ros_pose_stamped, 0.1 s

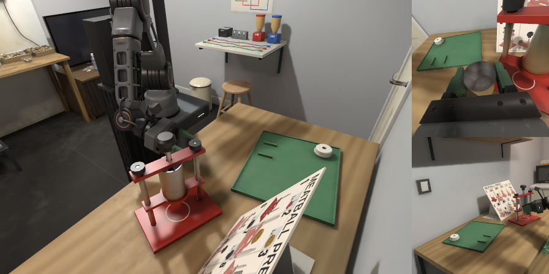R 424 -238 136, 94 22 -27, 23 -97 0, 55. Base. Camera 811 -605 545, -52 62 -58, 78 62 -4
pose: {position: {x: 0.4239, y: -0.2382, z: 0.1364}, orientation: {x: -0.793, y: -0.093, z: -0.598, w: 0.069}}
gripper: {position: 0.0546}
base: {forward: 0.0000, left: 0.0000, turn_left: 0.000}

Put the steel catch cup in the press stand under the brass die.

pose: {position: {x: 0.3925, y: -0.2777, z: 0.1283}, orientation: {x: -0.797, y: -0.048, z: -0.601, w: 0.035}}
gripper: {position: 0.0446}
base: {forward: 0.0001, left: 0.0000, turn_left: 0.000}
